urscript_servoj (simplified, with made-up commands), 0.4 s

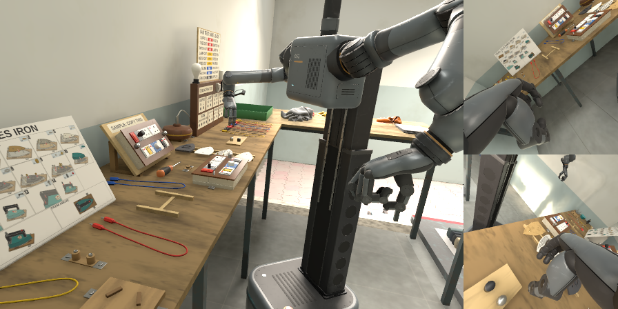R joints -52 57 41 106 110 -88 -98, 202 -541 133, 2 0 -100, 27 96 0, 47, tips 17 15 123, 26 78 125, 6 79 125, -13 40 66. L joints 52 118 -90 87 164 -54 -94, 348 607 201, 0 -1 -100, -77 64 -1, 11, tips 17 -27 108, 26 -66 109, 6 -44 75, -13 -40 67. Torso joints 759. Base. Camera 817 999 463, -36 -88 -30, -93 36 6
right: servoj([-0.9111, 0.9948, 0.7076, 1.8487, 1.9116, -1.5286, -1.7162])
right: rq_move(130)
right: set_thumb([0.017, 0.015, 0.123])
right: set_index([0.026, 0.078, 0.125])
right: set_middle([0.006, 0.079, 0.125])
right: set_ring([-0.013, 0.040, 0.066])
left: servoj([0.9089, 2.0623, -1.5789, 1.5118, 2.8676, -0.9418, -1.6342])
left: rq_move(226)
left: set_thumb([0.017, -0.027, 0.108])
left: set_index([0.026, -0.066, 0.109])
left: set_middle([0.006, -0.044, 0.075])
left: set_ring([-0.013, -0.040, 0.067])
set_torso([0.759])
set_base([0.000, 0.000, 0.0000])

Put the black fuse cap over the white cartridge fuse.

right: servoj([-0.9040, 0.9400, 0.6383, 1.7279, 1.8185, -1.6261, -1.9904])
right: rq_move(129)
left: servoj([0.9089, 2.0619, -1.5776, 1.5121, 2.8654, -0.9416, -1.6316])
set_base([0.000, 0.000, -0.0005])
